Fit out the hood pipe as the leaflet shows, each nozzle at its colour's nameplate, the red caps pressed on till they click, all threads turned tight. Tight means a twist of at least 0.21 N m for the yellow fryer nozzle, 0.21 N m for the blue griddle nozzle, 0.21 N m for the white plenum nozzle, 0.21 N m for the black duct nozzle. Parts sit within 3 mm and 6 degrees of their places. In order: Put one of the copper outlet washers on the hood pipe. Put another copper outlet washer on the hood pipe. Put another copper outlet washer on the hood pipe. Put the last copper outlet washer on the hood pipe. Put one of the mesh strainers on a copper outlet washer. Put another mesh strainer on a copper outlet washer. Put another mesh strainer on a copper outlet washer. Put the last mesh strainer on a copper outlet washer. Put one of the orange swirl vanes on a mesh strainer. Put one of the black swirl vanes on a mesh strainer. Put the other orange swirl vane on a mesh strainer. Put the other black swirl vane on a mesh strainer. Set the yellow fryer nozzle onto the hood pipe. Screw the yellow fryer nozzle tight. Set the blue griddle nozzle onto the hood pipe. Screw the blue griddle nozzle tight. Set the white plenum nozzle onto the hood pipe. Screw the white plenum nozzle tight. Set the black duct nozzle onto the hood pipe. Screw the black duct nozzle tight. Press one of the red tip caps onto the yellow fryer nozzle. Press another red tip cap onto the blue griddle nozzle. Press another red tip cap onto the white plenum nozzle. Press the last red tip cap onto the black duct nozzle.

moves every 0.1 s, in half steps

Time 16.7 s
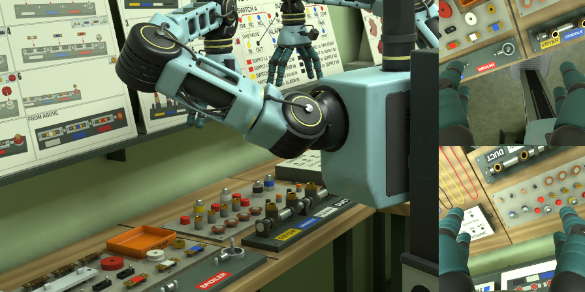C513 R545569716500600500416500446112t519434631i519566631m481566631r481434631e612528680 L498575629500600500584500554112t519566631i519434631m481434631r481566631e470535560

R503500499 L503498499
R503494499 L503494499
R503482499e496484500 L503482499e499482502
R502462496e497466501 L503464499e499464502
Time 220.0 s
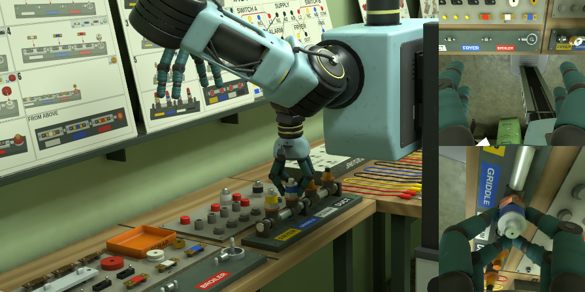C513 R539630676503600508410500544024t519481631i519520631m481505626r481495626e602570712 L484554603500600500560500580112t519566631i519434631m481434631r481566631e482514528

R513498491500612500500e502512496
R509498491500594500500e499508497
R506498492500578500500
R505498494500562500500
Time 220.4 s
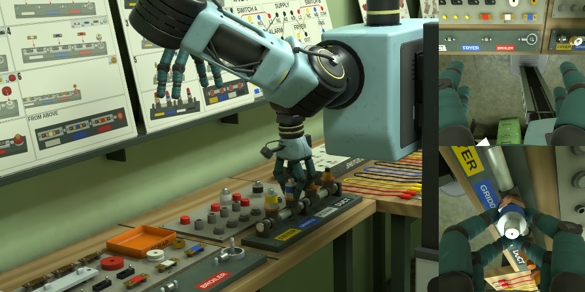C513 R541630674507600505443500582024t518480631i519520631m481505626r481495626e602572711 L484554603500600500560500580112t519566631i519434631m481434631r481566631e482514528

R505498494500550500500
R503498495500538500500
R502498496500530500500
hold
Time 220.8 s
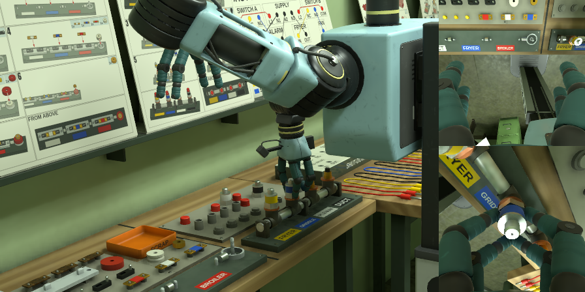C513 R541630673508600503467500594024t518480631i519520631m481505626r481495626e602574710 L484554603500600500560500580112t519566631i519434631m481434631r481566631e482514528

R503498499499510502500
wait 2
R502498501500502500500
hold
Rt501512496i500482494m500492496r500508496
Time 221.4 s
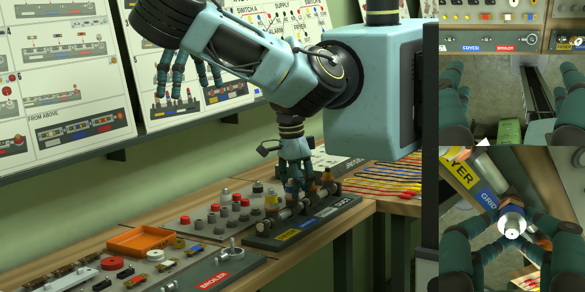C513 R541630673508600503468500595024t518480631i519521631m481505626r481494626e603574710 L484554603500600500560500580112t519566631i519434631m481434631r481566631e482514528

Rt500501500i500501500m500501500r500501500
Rt500498500i500502500m500502500r500498500
Rt500496500i500504500m500504500r500496500
Rt500492500i500507500m500512502r500487502
Rt501492499i500506499m500515503r500485503
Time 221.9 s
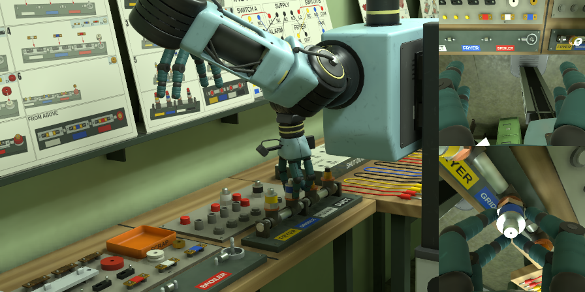C513 R541630674508600503469500595034t517475631i519525632m481511627r481489627e603574710 L484554603500600500560500580112t519566631i519434631m481434631r481566631e482514528

Rt501497500i500503499m500514503r500486503
Rt501501500m500510502r500490502
R503486499i500499500
R501460498m500504501r500496501
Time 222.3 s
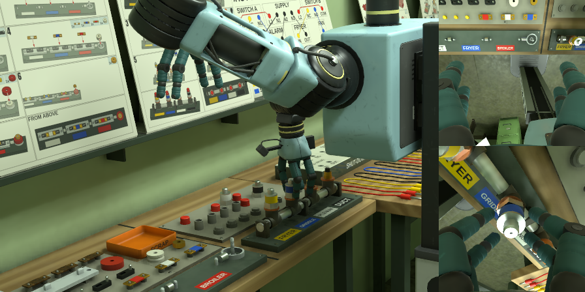C513 R541630674508600502469500595039t518472631i519528631m481525630r481475630e603574710 L484554603500600500560500580112t519566631i519434631m481434631r481566631e482514528

R493438510500496500500
R478424527500490500500
R465432545498464504500
R456454554495424506500
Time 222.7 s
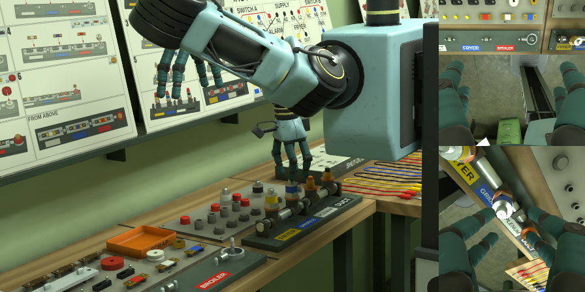C513 R538618677507600502462500593038t519473631i519527631m481527631r481474631e601569712 L484554603500600500560500580112t519566631i519434631m481434631r481566631e482514528

R450476560494388508500e494472508
R444490564496370509500e490474506
R435494568499364511500
R427496571501364512500
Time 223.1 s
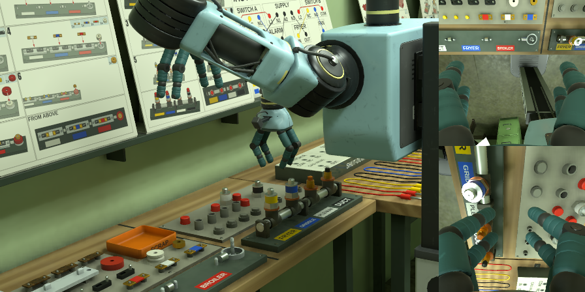C513 R529615687502600502416500554038t519473631i519527631m481527631r481473631e600565713 L484554603500600500560500580112t519566631i519434631m481434631r481566631e482514528

R422498573504364511500
R421498570507364512500
R422500564509362513500
R426500555511362514500
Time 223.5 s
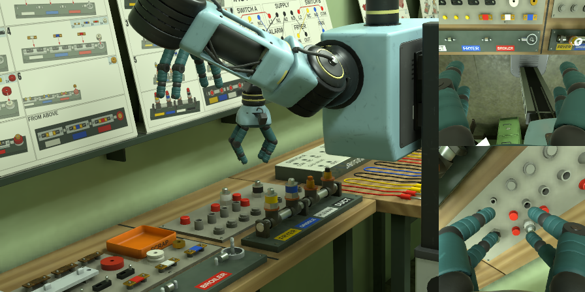C513 R514615701493600501406494465038t519473631i519527631m481527631r481473631e593564712 L484554603500600500560500580112t519566631i519434631m481434631r481566631e482514528

R436502544515364514500e465488494
R446506534518364513500e470490494
R450514529520374514500e474494494
R452524530519390511500
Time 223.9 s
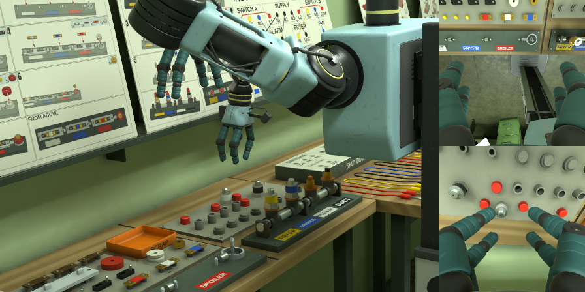C513 R503616708485599500461494408038t519473631i519527631m481527631r481473631e588562711 L484554603500600500560500580112t519566631i519434631m481434631r481566631e482514528

R453544537515420510500
R453568542510454507500
R461582539
R471578528
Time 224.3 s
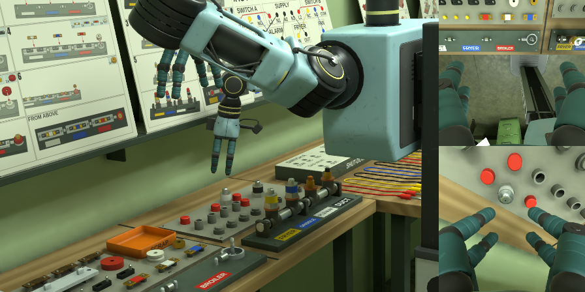C513 R495626715482598500496499400038t519473631i519527631m481527631r481473631e581565708 L484554603500600500560500580112t519566631i519434631m481434631r481566631e482514528

R484558514
R495532506
R502514501
hold
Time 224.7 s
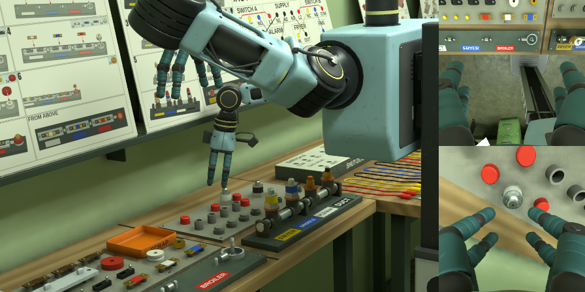C513 R492634717481598500497500400038t519473631i519527631m481527631r481473631e578568706 L484554603500600500560500580112t519566631i519434631m481434631r481566631e482514528

hold
R501500498500500500500
hold
hold
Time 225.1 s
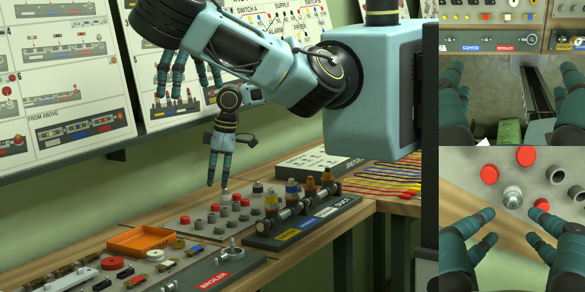C513 R492634717481598501497500400038t519473631i519527631m481527631r481473631e578568705 L484554603500600500560500580112t519566631i519434631m481434631r481566631e482514528

R503516499
R503534499
R503546499
R503544499
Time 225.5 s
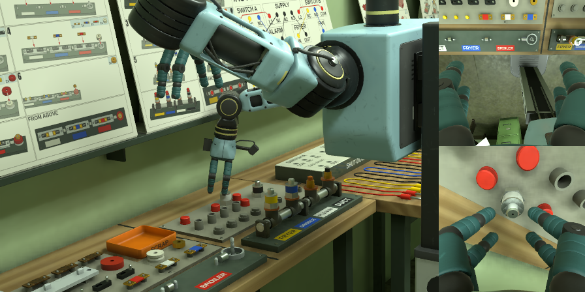C513 R492640717481598500497500400038t519473631i519527631m481527631r481473631e577570704 L484554603500600500560500580112t519566631i519434631m481434631r481566631e482514528

R503530499
hold
hold
hold
hold
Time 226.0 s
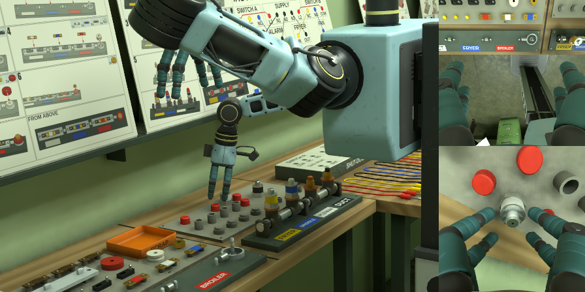C513 R492643717481598501497500400038t519473631i519527631m481527631r481473631e577572703 L484554603500600500560500580112t519566631i519434631m481434631r481566631e482514528

Rt500511500i500490500m500490500r500510500
Rt500504499i500494499m500494499r500505499
Rt500503500i500496500m500496500r500503500
Ri500501500m500495500r500504500
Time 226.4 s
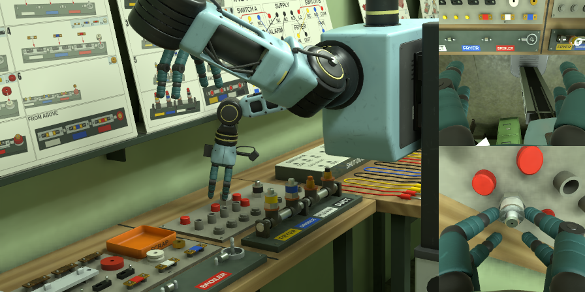C513 R492643717481598501497500400028t519478631i519522631m481521631r481479630e577572703 L484554603500600500560500580112t519566631i519434631m481434631r481566631e482514528

Rt500499500i500501500
hold
Rt500505499i500492498m500495498r500505498
Rt500510497i500484495m500489495r500511495
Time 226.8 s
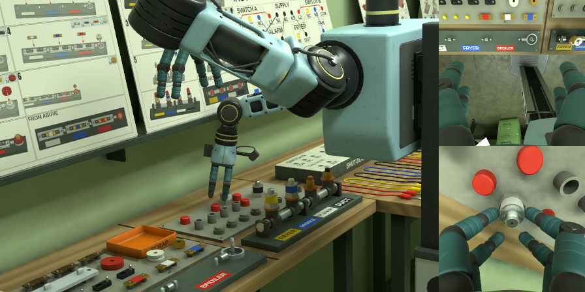C513 R492643717481598501497500400029t519477631i519523631m481517631r481482631e577572703 L484554603500600500560500580112t519566631i519434631m481434631r481566631e482514528

Rt500504500i500501500m500500501r500500501
Ri500495499m500497500r500502500
Rt500507498i500487496m500493498r500507498
Rt500511496i500479493m500485493r500515494
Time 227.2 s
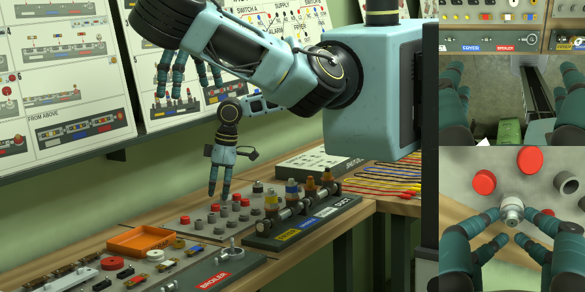C513 R492643717481598501497500400024t519480631i519520631m481508628r481490628e577572703 L484554603500600500560500580112t519566631i519434631m481434631r481566631e482514528

Ri500481493
Rt500513496i500480493m500490496r500510496
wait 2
R501474498
R503448499t500511496i500482493m500493496r500507496
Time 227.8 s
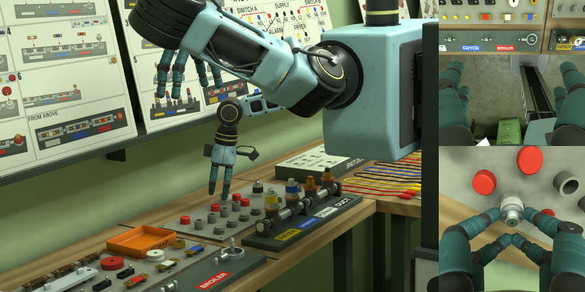C513 R492642717481598501497500400023t519481631i519520631m481505628r481494628e577571704 L484554603500600500560500580112t519566631i519434631m481434631r481566631e482514528

R506416496t500510497i500483494m500494497r500506497
R512394493t500509497i500484495m500495498r500505498e517456524
R522382486e524450528
R535384479i500485495m500496498r500505498
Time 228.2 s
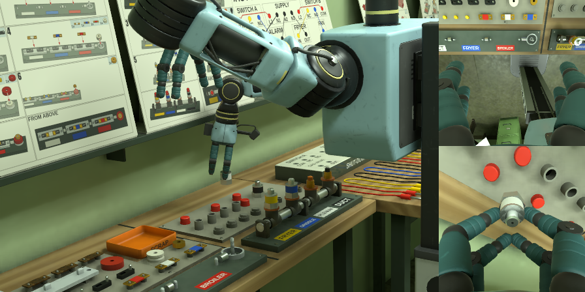C513 R494626716480598501497500400023t519481631i519520631m481506628r481493628e581565708 L484554603500600500560500580112t519566631i519434631m481434631r481566631e482514528

R559404466499496497500r500504498
R584430456499490497500t500508497
R602458447499486497500i500486495m500497498
R611478445498484499500
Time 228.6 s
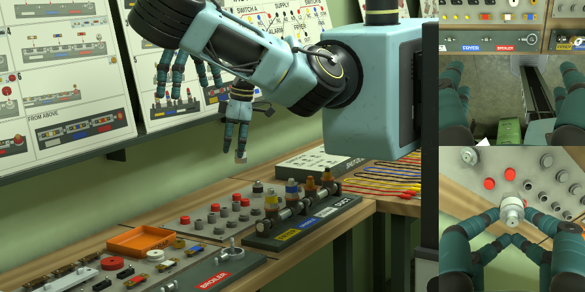C513 R506612710480598501501501400024t519480630i519520631m481506628r481493628e593560713 L484554603500600500560500580112t519566631i519434631m481434631r481566631e482514528

R615492443498484499500t500509498i500484495m500495498r500505498
R617496444496484498500t500510497i500482493m500493497r500507497
R618500442497486496500t500511497i500481493m500492497
R616502441497486496500i500482493m500493497
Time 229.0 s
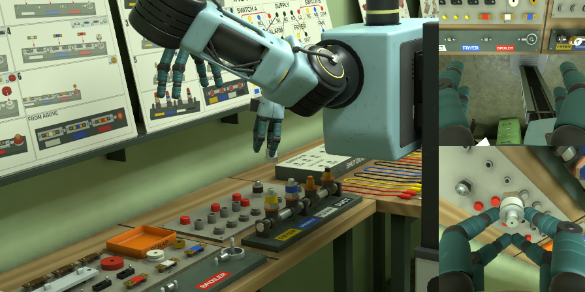C513 R525611700480598499510501400023t519480631i519520631m481505628r481493628e612559715 L484554603500600500560500580112t519566631i519434631m481434631r481566631e482514528

R612510444499484497500t500510497i500483494m500494497r500506497
R603518448499484497500t500509497i500484494m500495498r500505498
R580530459i500485495m500496498r500504498
R553538473t500508497i500486495m500497498
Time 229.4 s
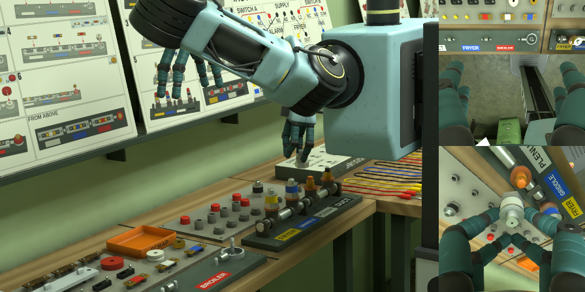C513 R543614691481598498518501402023t519480631i519520631m481506628r481493628e627556712 L485554603500600500560500580112t519566631i519434631m481434631r481566631e482514528

R528530485496498498500r500503498
Rt500508498r500503499
R504504497t500510497i500484494m500495498r500505498
Rt500511497i500482494m500493497r500507497
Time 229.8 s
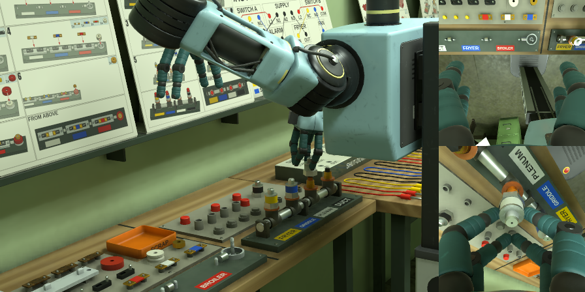C513 R546618690481598496519500402023t519480631i519520631m481506628r481493628e630556712 L484554603500600500560500580112t519566631i519434631m481434631r481566631e482514528

hold
Ri500483494m500494497
R501500498t500510497i500484494m500495498r500505498
R500506496t500509497i500485494m500496498
R500516496r500504498
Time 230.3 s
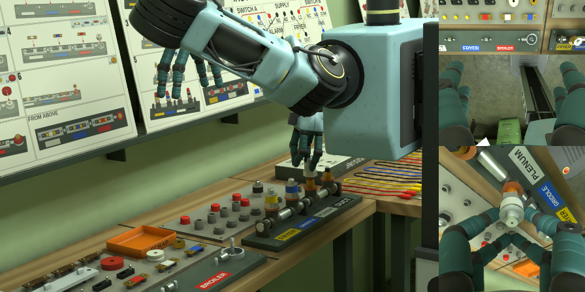C513 R546618690481598496519500402023t519480631i519520631m481506628r481493628e630556712 L484554603500600500560500580112t519566631i519434631m481434631r481566631e482514528

R500526496i500486495
R501526498t500508497m500497498
hold
hold
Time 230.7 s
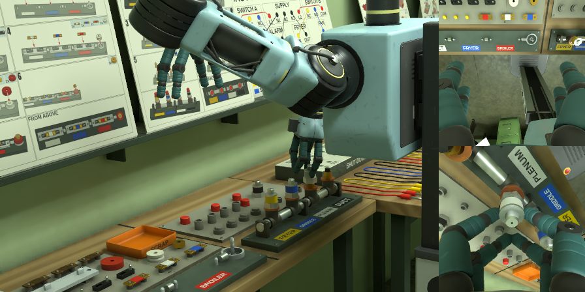C513 R546623689481598496519500402023t519480630i519520631m481506627r481493628e629558712 L484554603500600500560500580112t519566631i519434631m481434631r481566631e482514528

Rt500510497i500483494m500494497r500506497
Rt500512496i500481492m500491496r500508496
Ri500480492r500509496
hold
R501504498r500508496
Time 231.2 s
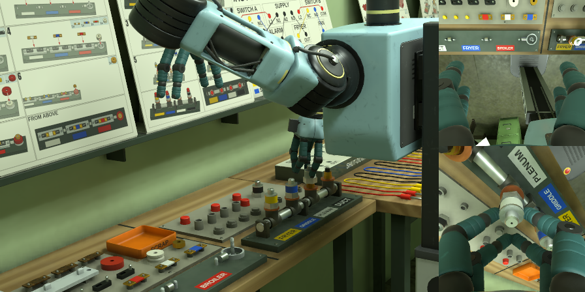C513 R546623689481598496519500402023t519480630i519519631m481505627r481494627e629558712 L484554603500600500560500580112t519566631i519434631m481434631r481566631e482514528

R501508498
R502512496
R502510496i500482493
hold
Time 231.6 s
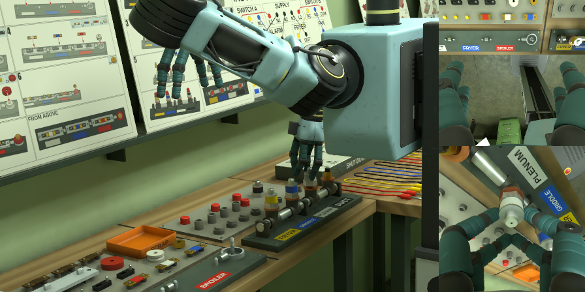C513 R546624689481598496519500402023t519480630i519519631m481505627r481494627e629558712 L484554603500600500560500580112t519566631i519434631m481434631r481566631e482514528

hold
R501498498
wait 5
R500500504500546500500
R501500512500592500500
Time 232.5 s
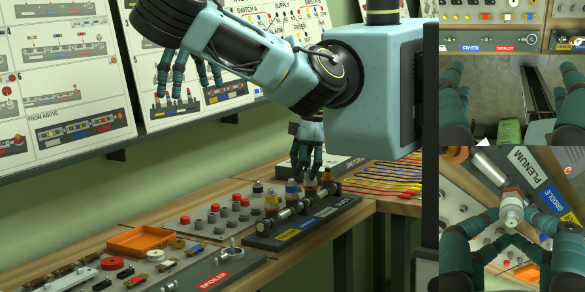C513 R546624690481598497513500401023t519480630i519519631m481505627r481494627e629558712 L484554603500600500560500580112t519566631i519434631m481434631r481566631e482514528

R502500514500626500500
R505498516502636501500
R508500515502640501500
R512500512500640500500
